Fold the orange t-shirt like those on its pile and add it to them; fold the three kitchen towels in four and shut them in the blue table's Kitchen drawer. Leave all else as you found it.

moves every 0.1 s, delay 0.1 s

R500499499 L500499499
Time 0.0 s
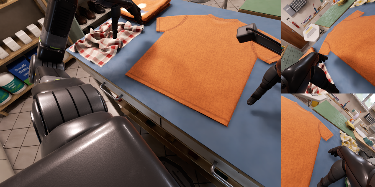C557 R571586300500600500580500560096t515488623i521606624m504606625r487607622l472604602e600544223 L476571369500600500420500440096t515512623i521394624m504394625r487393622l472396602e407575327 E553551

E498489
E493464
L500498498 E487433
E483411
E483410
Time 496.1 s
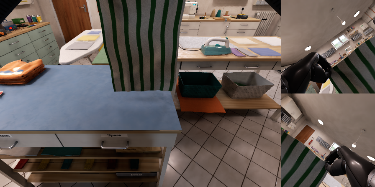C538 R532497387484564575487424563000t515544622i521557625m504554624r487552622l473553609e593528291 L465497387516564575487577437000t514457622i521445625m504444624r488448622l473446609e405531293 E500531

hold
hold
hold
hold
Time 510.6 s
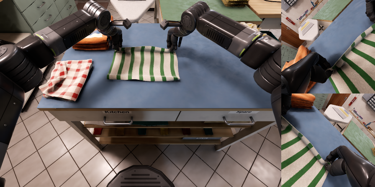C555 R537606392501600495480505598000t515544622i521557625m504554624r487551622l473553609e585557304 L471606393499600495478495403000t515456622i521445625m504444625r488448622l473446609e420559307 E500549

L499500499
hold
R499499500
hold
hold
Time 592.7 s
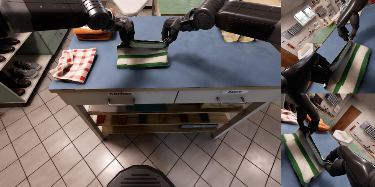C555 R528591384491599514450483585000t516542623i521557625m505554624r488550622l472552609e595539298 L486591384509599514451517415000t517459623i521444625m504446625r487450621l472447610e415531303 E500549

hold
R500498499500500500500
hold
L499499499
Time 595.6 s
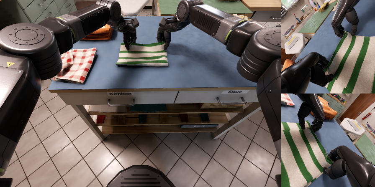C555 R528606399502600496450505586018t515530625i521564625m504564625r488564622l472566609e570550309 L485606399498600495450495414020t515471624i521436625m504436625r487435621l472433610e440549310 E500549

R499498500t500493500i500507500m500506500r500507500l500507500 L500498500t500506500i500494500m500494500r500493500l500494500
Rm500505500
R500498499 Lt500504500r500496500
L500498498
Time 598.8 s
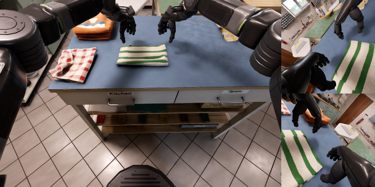C555 R530592401497600505450494587060t515510625i521585625m504585625r487585622l472587609e576543307 L483592401503600505450506413060t515491624i521415625m504416625r487415622l473413610e433541309 E500549

R506480489505503502500t500504500m500499500 L493480489505496498500t500495500m500501500l500502500
R507481485505503502500t500501500i500498500m500498500r500498500 L492481484505497498500t500498500m500502500l500501500
R510482480505504502500t500502500r500498500l500498500 L490482480505497498500t500496500i500502500r500502500l500502500
R511482476504504503500t500506500i500496500m500497500r500497500l500497500 L489483476504497497500t500493500i500504500m500503500r500503500l500503500
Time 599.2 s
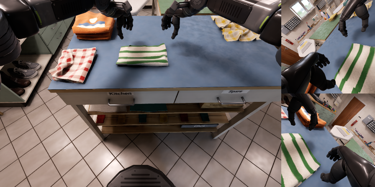C555 R533585397495599512455487588056t515512625i521583625m504583625r488583622l472585609e587538302 L481585397505599512455513412055t515488624i521418625m504418625r487417622l473415610e422533305 E500549

R513483472504503503500t500500499i500499500m500499500 L487483473504496497500t500499500i500501500m500501500
R514484469504503503500t500504500i500497500m500498500r500497500l500498500e532485478 L485483469504497497500t500496500i500503500m500502500r500503500l500503500e470472479
R515484466504503502500t500499500m500498500 L485484466504497498500t500501500i500501500m500502500e471473477
R516483464504503502500t500503500m500499500r500497500l500498500 L484484463504497498500t500499500i500503500m500503500r500502500
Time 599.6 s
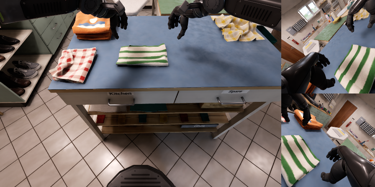C555 R538579386492598518460480589050t515515624i521580625m504581625r488580622l472582609e600532293 L475579386508598518459520411048t515483624i521421625m504420625r487421622l473419610e409522297 E500549

R517485462504503502500t500508499i500496499m500498499l500498500 L482485461504496498500t500498500m500501500l500501500
R517486463504503502500t500501500i500499500m500499500r500499500 L482485463504497498500t500492499i500504499m500502499r500501500
R511491475t500504500i500497500m500497500 L488490475503498498500t500501500i500501500m500501500
R504495489501501501500t500496500i500500501m500498500 L495496489i500499500
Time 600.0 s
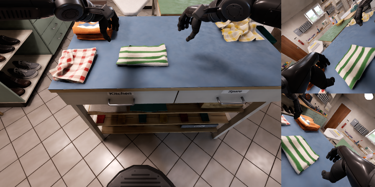C555 R544574373490596524464474589044t515519624i521577625m504579625r488578622l472580609e612530283 L469574374510596525464526411041t515479624i521424625m504422625r487422622l473420610e397518288 E500549

hold
Rt500497500i500501500 Lt500502500
L500499499
R500498497
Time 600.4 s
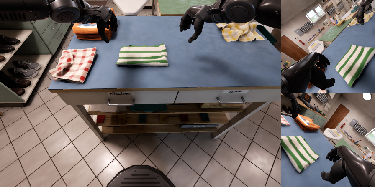C555 R544574373490597524464474590046t515516624i521577626m504577625r488578622l472580609e612530282 L469574373510597524464526411046t515484624i521423625m504422625r487422622l473420610e397518288 E500549

R500498497
B501497500
B502491500
B504483500
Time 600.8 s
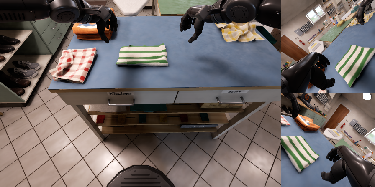C555 R545574373490597524464474589046t515516624i521577625m504577625r488578622l472580609e614530283 L469574373511596524464527411047t515484624i521423625m504422625r487422622l473420610e398518288 E500549

B507475500
B509468500
B510462501
B511457501
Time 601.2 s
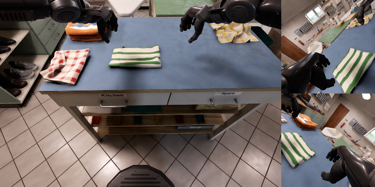C555 R545574373490597524464474590046t515516624i521577625m504577625r488578622l472580609e613530282 L470574373510596524464526411047t515484624i521423625m504422625r487422622l473420610e398518288 E500549

B513451501
B515446500
B516441501
B517437501
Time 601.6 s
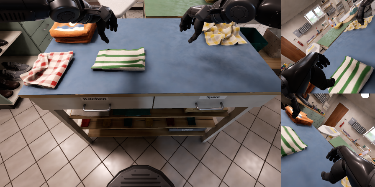C555 R544574373490597524464474590046t515516624i521577625m504577625r488578622l472580609e613530283 L469574373510596524464526411047t515484624i521423625m504422625r487422622l473420610e398518288 E500549

B518433501
B519431500
B519430500
B519427501
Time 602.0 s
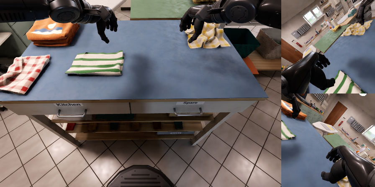C555 R544574373490597524464474590046t515516624i521577625m504577625r488578622l472580609e612530282 L469574373510596524464526411047t515484624i521423625m504422625r487422622l473420610e397518288 E500549

B519426501
B520427501
B520428501
B519430501
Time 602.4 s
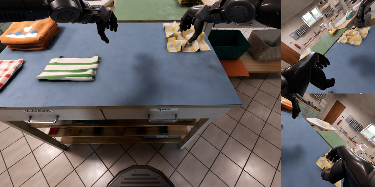C555 R544574373490597524464474589046t515516624i521577625m504577625r488578622l472580609e612530282 L469574373510596524464526411047t515484624i521423625m504422625r487422622l473420610e397518288 E500549

B518432501
B517435501
B516439501
L498499498500500500500 B515443500
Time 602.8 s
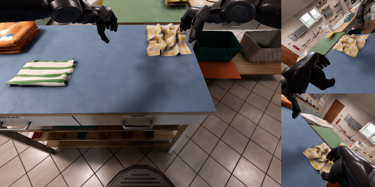C555 R544574373490597524464474590046t515516624i521577625m504577625r488578622l472580609e612530282 L469574373510596524464526411047t515484624i521423625m504422625r487422622l473420610e397518288 E500549

B514448500
B513453501
B511460501
L498499499 B509466500
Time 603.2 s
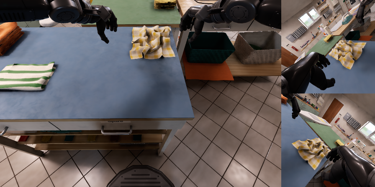C555 R544574373490597524464474590046t515516624i521577625m504577625r488578622l472580609e612530282 L469574373510597524464526410047t515484624i521423625m504422625r487422622l473420610e396518288 E500549

B507472500
B506479500
B504487500
B502493500
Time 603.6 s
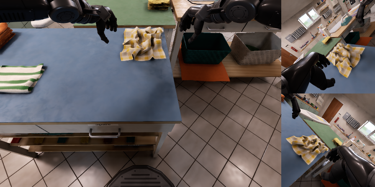C555 R544574373490596524464474589046t515516624i521577625m504577625r488578622l472580609e611530282 L469574373510597524464526411047t515484624i521423625m504422625r487422622l473420610e396518288 E500549

hold
hold
hold
hold
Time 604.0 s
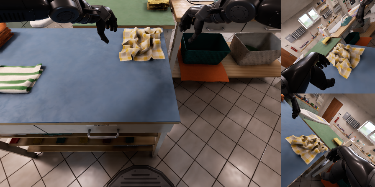C555 R544574373490597524464474589046t515516624i521577625m504577625r488578622l472580609e613530282 L469574373510597524464526411047t515484624i521423625m504422625r487422622l473420610e397518288 E500549

hold
hold
hold
R489511503497499498500 L503512500497501502500
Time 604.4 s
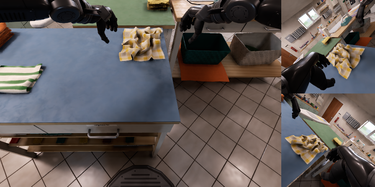C555 R544574373490597524464474590046t515516624i521577625m504577625r488578622l472580609e613530282 L469574373510597524464526410047t515484624i521423625m504422625r487422622l473420610e397518288 E500549

R478524507493498497500 L507524501493503503500
R472533510491497496500 L510533502491504504500
R473532511491497496500 L509532503491503504500
R476528508492497496500 L509528502492503504500
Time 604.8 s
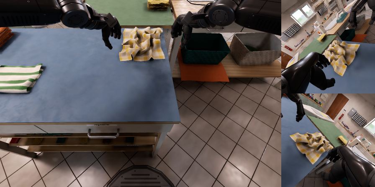C555 R536585376494599513460485590046t515516624i521577625m504577625r488578622l472580609e604532291 L472585373506599514459515410047t515484624i521423625m504422625r487422622l473420610e402522293 E500549

R477525506492498496500e470505522 L508525501492503504500e518509514
R481523505492498496500 L507523500491504504500
R484522506491497495500 L506522500491504504500
R489520505491497496500 L505520501491504504500
